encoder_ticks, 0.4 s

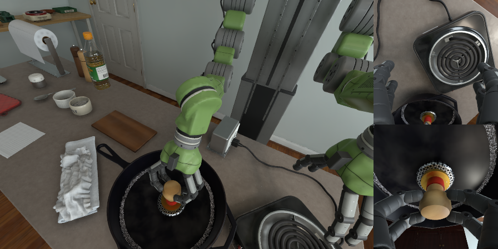R joints -13 27 26 60 139 112 65, 691 -75 92, 37 0 -93, -2 100 0, 32, tips 18 -25 131, 18 23 131, -18 23 131, -18 -24 131. L joints 2 11 81 25 110 159 -44, 571 216 189, 0 0 -100, 89 46 -1, 126, tips 18 74 147, 18 -74 147, -18 -74 147, -18 74 147. Torso joints 786. Base. Camera 871 50 523, -66 -36 -67, -52 85 6
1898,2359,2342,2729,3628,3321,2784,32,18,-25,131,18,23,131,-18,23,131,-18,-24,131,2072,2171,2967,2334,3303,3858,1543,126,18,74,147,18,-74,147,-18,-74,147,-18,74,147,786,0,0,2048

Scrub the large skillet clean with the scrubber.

1916,2342,2450,2752,3540,3487,2666,18,18,-5,120,18,-7,111,-18,-6,111,-18,6,112,2071,2165,2974,2334,3302,3859,1542,126,18,74,147,18,-74,147,-18,-74,147,-18,74,147,787,0,0,2048
